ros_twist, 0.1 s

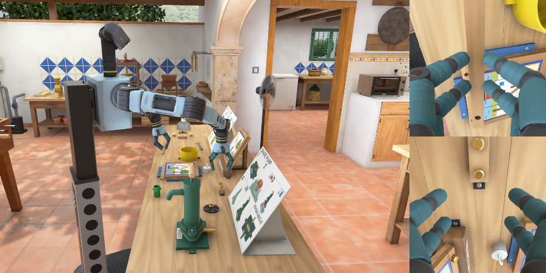R 517 -261 112, 0 0 -100, -90 43 0, 65, tips 19 -41 131, 19 41 131, -19 41 131, -19 -41 131. L 379 174 111, 24 -12 -96, 85 -46 26, 13, tips 18 12 131, 19 -16 131, -19 -15 131, -19 14 130. Base. Camera -265 -1492 706, 47 84 -29, 88 -48 1

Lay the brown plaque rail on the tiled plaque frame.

right_twist: {linear: {x: 0.002, y: 0.002, z: -0.004}, angular: {x: 0.00, y: 0.00, z: 0.00}}
right_gripper: {position: 0.066}
right_thumb: {thumb_x: 0.000, thumb_y: 0.000, thumb_z: 0.000}
right_index: {index_x: 0.000, index_y: 0.000, index_z: 0.000}
right_middle: {middle_x: 0.000, middle_y: 0.000, middle_z: 0.000}
right_ring: {ring_x: 0.000, ring_y: 0.000, ring_z: 0.000}
left_twist: {linear: {x: -0.136, y: -0.235, z: -0.017}, angular: {x: -0.13, y: -0.20, z: 0.14}}
left_gripper: {position: 0.000}
left_thumb: {thumb_x: 0.000, thumb_y: 0.000, thumb_z: 0.000}
left_index: {index_x: 0.000, index_y: 0.000, index_z: 0.000}
left_middle: {middle_x: 0.000, middle_y: 0.000, middle_z: 0.000}
left_ring: {ring_x: 0.000, ring_y: 0.000, ring_z: 0.000}
cmd_vel: {linear: {x: 0.000, y: 0.000}, angular: {z: 0.00}}
